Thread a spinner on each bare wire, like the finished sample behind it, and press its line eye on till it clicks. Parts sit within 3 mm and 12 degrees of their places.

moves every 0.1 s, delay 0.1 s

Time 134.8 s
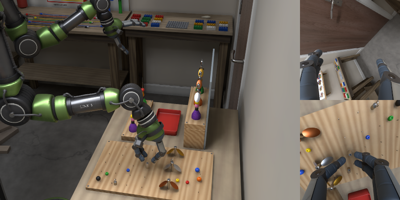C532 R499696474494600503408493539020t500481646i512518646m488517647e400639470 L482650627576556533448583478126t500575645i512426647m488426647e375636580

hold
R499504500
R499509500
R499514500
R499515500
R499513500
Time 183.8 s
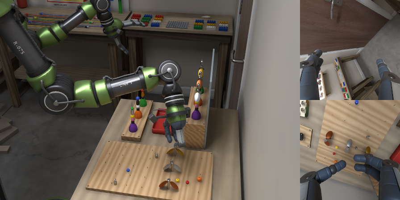C532 R522681469500600498476502597016t500483629i512516631m488516630e430633475 L482650627576556533448583478126t500575645i512426647m488426647e374636580

R522533464498515499500
R519533469498511499500
R514529478499506499500
R508523486
R503516494
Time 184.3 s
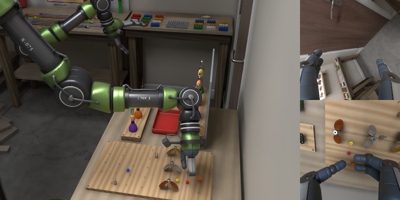C532 R531696455500600496494504600016t500483629i512516631m488516630e444626472 L482650627576556533448583478126t500575645i512426647m488426647e374636580

R500510498
R499505500
R499502500
hold
hold
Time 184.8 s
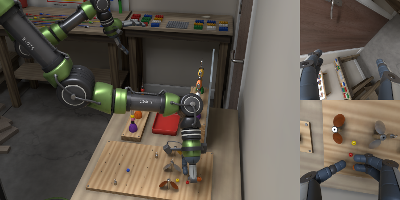C532 R532700454500600496495504600016t500483629i512516631m488516630e446625471 L482650627576556533448583478126t500575645i512426647m488426647e374636580

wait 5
R498499501
hold
hold
hold
R499503500
R499508500
R499513500
R499514500
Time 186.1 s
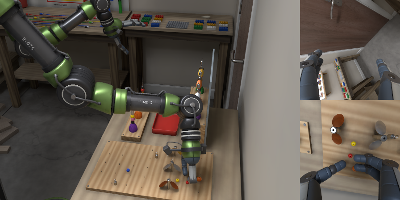C532 R532702454500600496494504600016t500483629i512516631m488516630e447625471 L482650627576556533448583478126t500575645i512426647m488426647e374636580

R498513500
R498509500
R498505500
R499501500
hold
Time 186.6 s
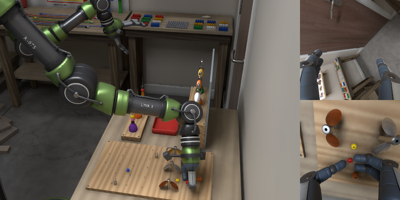C532 R532707454500600496495504600016t500483629i512516631m488516630e449624471 L482650627576556533448583478126t500575645i512426647m488426647e374636580

hold
hold
Rt500505500i500495500m500495500
hold
Ri500495500
Rt500505500i500495500m500495500
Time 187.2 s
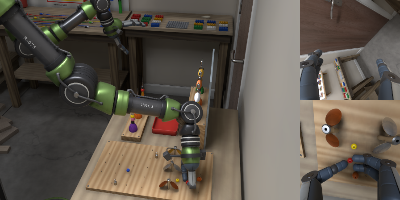C532 R532707454500600496495504600008t500487629i512512631m488512630e449624471 L482650627576556533448583478126t500575645i512426647m488426647e374636580

Ri500495500m500495500
Rt500502500i500499500m500495500
Rt500499500i500501500m500495500
Rt500501499i500498499m500500499
Rt500502499
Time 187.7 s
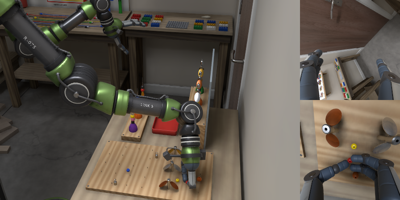C532 R532707454500600496494504600002t500489629i512510631m488506631e449624471 L482650627576556533448583478126t500575645i512426647m488426647e374636580

hold
R499499500m500501500
R499497500
R499494500
R498490500
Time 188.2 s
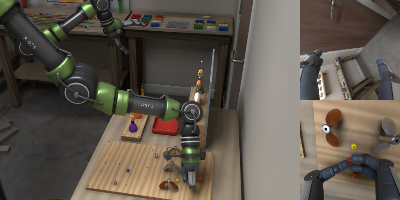C532 R532707454500600496494504600002t500490629i512510631m488507630e449624471 L482650627576556533448583478126t500575645i512426647m488426647e374636580

R496481504
R493470512
R489462522500499500500
R485460533500496500500
R481462541501491500500
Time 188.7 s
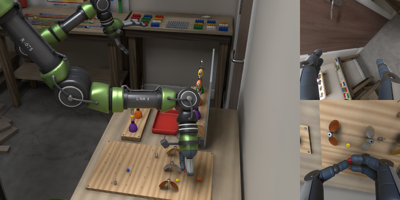C532 R529696459501600496494504600002t500490629i512510631m488507630e443627472 L482650626576556533448583478126t500575645i512426647m488426647e374636580

R478466546501486501500
R476470548501483501500
R476473550502481501500
R476475551502480501500
R476477552502480501500
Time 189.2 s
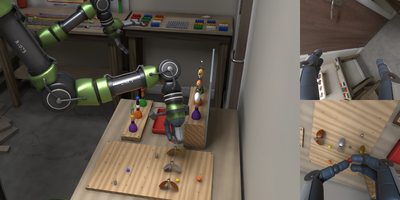C532 R520681480501600497471503596002t500490629i512510631m488507630e431632477 L482650627576556533448583478126t500575645i512426647m488426647e374636580

R475479552502480501500
R475481552502480501500
R475481553502480501500
R475483553502480501500
R475484553502480501500
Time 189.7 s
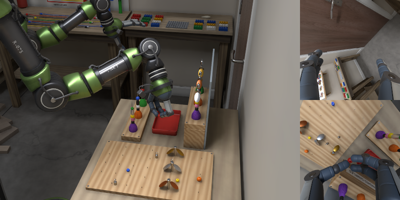C532 R507672507500600500440500580002t500490629i512510631m488507630e422635482 L482650627576556533448583478126t500575645i512426647m488426647e375636580

R475485553502480502500
R475486554502480502500
R475488554501480501500
R475490553501482501500
R475492552501486501500t500501500i500497498
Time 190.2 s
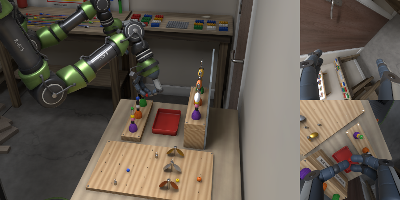C532 R497666529498600501420498560002t500490629i512510631m488507630e419635486 L482650627576556533448583478126t500575645i512426647m488426647e375636580

R478495546501492501500
R483499536501496501500
R488502524
R493503513
R496504506
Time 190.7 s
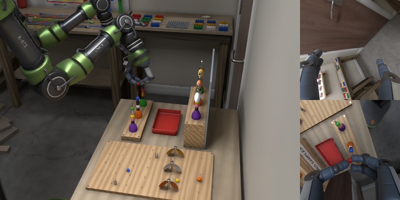C532 R489665546497600501414497551002t500490629i512510631m488507630e419633493 L482651627576556533448583478126t500575645i512426647m488426647e375636580

R498503501
R499502499
hold
hold
hold
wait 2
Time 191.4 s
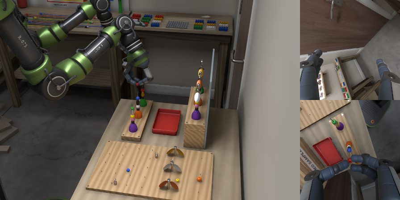C532 R489667547497600502414496551002t500490629i512510631m488507630e419633493 L482650627576556533448583478126t500575645i512426647m488426647e374636580

hold
hold
R500500498
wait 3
R498504499
R498508499
R498509499
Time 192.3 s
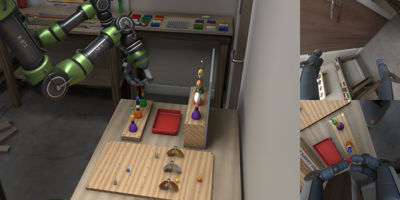C532 R489668547497600502414496551002t500490629i512510631m488507630e419633493 L482650627576556533448583478126t500575645i512426647m488426647e374636580

R499506499
R499504499
R499504499
R499504499
R499503499
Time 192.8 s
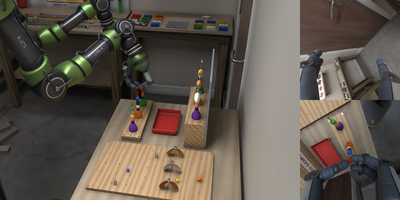C532 R488671546497600502414496551002t500490629i512510631m488507630e418634493 L482650627576556533448583478126t500575645i512426647m488426647e375636580

hold
hold
R499500499
hold
hold
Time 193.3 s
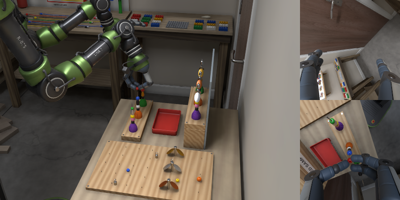C532 R488672546497600502414496551002t500490629i512510631m488507630e418634492 L482650627576556533448583478126t500575645i512426647m488426647e374636580

R500504499
R500509499
R499515499
R499518499
R499517499
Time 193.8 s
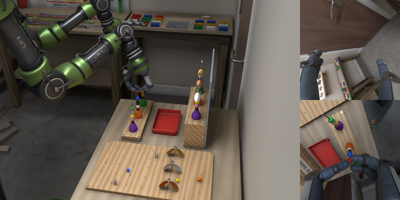C532 R488675546497600502414496551002t500490629i512510631m488507630e418634492 L482650627576556533448583478126t500575645i512426647m488426647e374636580

R499514499
R499508499
R499504499
hold
hold
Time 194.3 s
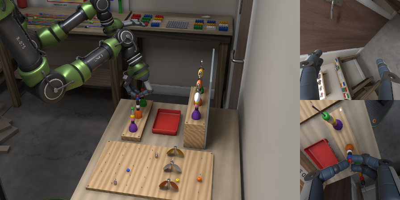C532 R488680546497600502414496551002t500490629i512510631m488507630e417634491 L482650627576556533448583478126t500575645i512426647m488426647e375636580

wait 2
Ri500498499
Rt500501500i500499500
Rt500499500i500501500m500501500
Rt500497500i500503500m500503500
Rt500495500i500504500m500505500
Rt500494500i500506500m500507500
Rt500495500i500504500m500506501
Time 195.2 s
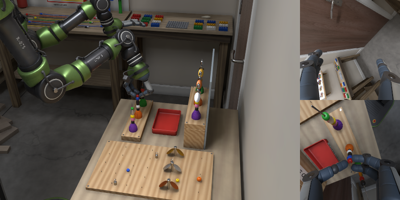C532 R488680546497600502414496551008t500486629i512513631m488510630e417634491 L482651627576556533448583478126t500575645i512426647m488426647e375636580

Rt500497500
hold
hold
R499496499m500501500
R499490499
R500479497
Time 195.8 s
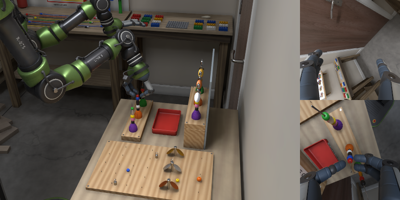C532 R488680546497600502414496551016t500483629i512516631m488515630e417634491 L482650627576556533448583478126t500575645i512426647m488426647e375636580

R502465493500499499500
R506456483500498499500
R511456469500497499500
R515463456499496499500
R519474446499495499500
